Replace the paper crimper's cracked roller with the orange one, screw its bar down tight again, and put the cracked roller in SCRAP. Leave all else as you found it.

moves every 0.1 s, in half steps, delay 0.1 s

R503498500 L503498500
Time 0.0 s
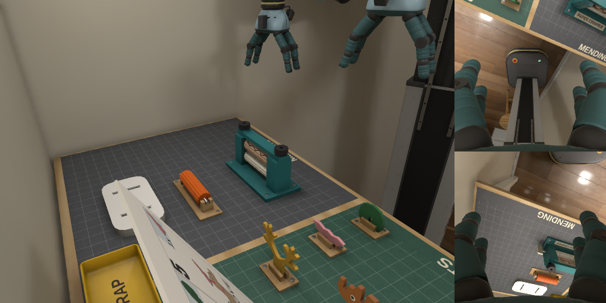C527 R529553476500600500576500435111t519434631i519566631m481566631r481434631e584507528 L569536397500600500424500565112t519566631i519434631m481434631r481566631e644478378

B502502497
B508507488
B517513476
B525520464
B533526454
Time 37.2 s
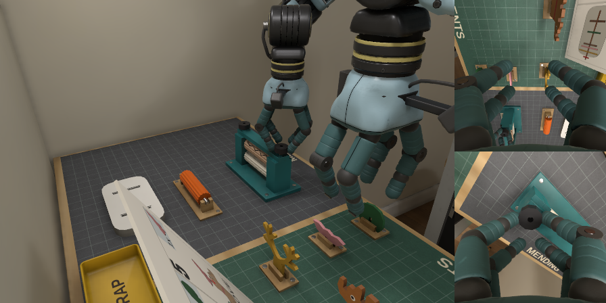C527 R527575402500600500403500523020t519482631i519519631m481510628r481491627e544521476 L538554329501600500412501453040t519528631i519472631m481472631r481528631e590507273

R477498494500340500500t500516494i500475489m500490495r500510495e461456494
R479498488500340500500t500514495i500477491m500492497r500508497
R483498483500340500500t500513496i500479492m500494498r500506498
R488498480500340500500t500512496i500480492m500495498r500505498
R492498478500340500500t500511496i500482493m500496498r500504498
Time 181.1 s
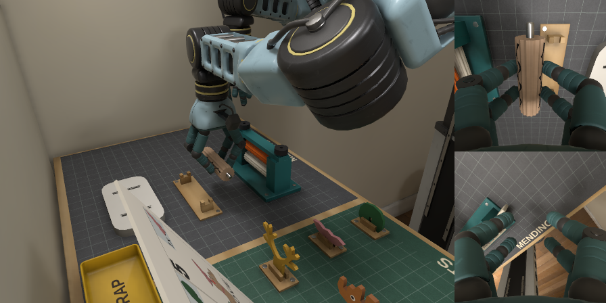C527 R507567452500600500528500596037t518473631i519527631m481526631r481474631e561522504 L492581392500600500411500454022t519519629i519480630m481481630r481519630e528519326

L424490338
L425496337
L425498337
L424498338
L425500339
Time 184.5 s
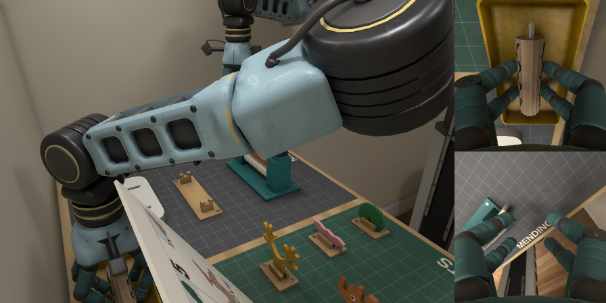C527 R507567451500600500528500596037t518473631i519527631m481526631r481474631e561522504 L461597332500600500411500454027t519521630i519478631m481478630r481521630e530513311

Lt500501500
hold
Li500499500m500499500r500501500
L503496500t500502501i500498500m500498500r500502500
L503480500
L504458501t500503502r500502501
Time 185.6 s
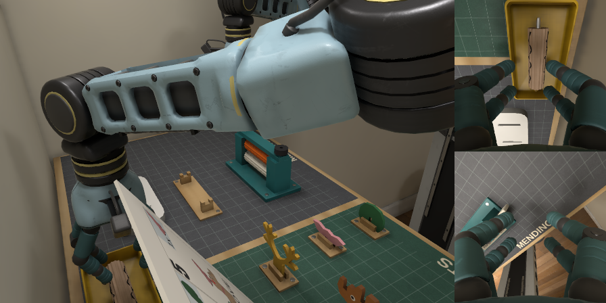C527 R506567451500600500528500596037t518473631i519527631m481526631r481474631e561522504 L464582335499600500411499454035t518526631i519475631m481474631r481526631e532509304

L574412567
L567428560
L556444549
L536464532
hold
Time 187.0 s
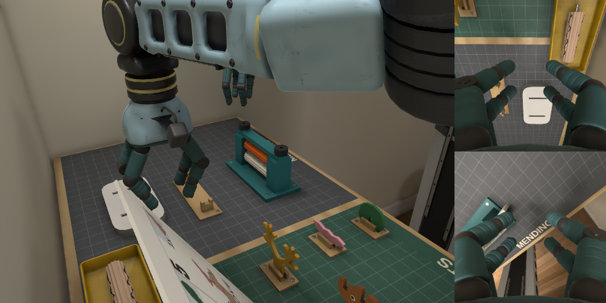C527 R507567451500600500528500596037t518473631i519527631m481526631r481474631e561522504 L478565348500600500411500454035t518526631i519475631m481474631r481526631e535505297

done
